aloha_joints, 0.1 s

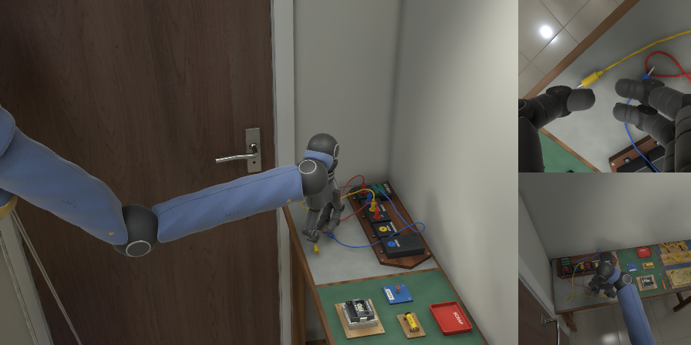R joints 31 -11 10 74 -50 -109 10, 875 -110 48, 0 0 -100, 81 58 0, 20, tips 0 -22 159, 15 20 160, -15 21 160. Torso joints 925. Base. Camera 309 -1303 1092, 27 80 -54, 94 -34 -4
[0.541, -0.191, 0.172, 1.284, -0.870, -1.909, 0.168, 0.13, 0.000, -0.022, 0.159, 0.015, 0.020, 0.160, -0.015, 0.021, 0.160, 0.925, 0.000, 0.000, 0.000]

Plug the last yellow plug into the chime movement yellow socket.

[0.513, -0.181, 0.136, 1.322, -0.770, -1.903, 0.318, 0.13, 0.000, -0.022, 0.159, 0.015, 0.020, 0.160, -0.015, 0.021, 0.160, 0.925, 0.000, 0.000, 0.000]
